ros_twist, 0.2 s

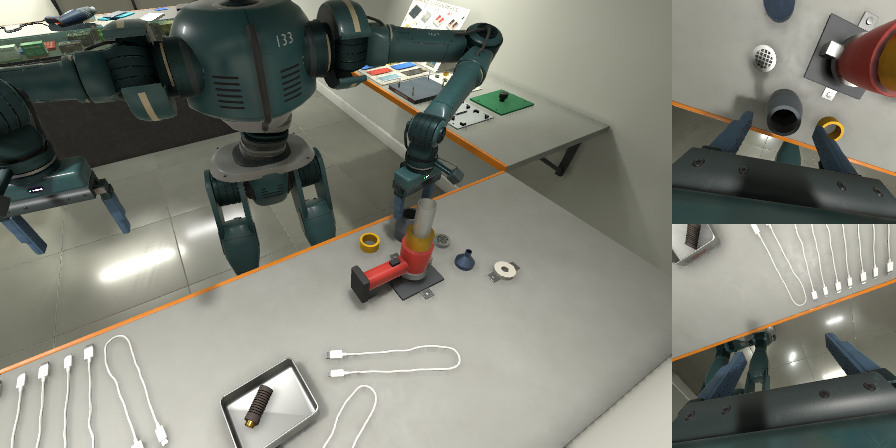R 332 -347 268, 0 0 -100, 0 -100 0, 110. L 310 293 99, 0 1 -100, 25 -97 -1, 83. Base. Camera 824 -105 642, -67 26 -69, 37 93 -1

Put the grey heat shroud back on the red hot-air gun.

right_twist: {linear: {x: 0.000, y: 0.000, z: 0.000}, angular: {x: 0.00, y: 0.00, z: 0.00}}
right_gripper: {position: 0.110}
left_twist: {linear: {x: 0.000, y: 0.000, z: -0.040}, angular: {x: 0.00, y: 0.00, z: 0.00}}
left_gripper: {position: 0.083}
cmd_vel: {linear: {x: 0.000, y: 0.000}, angular: {z: 0.00}}
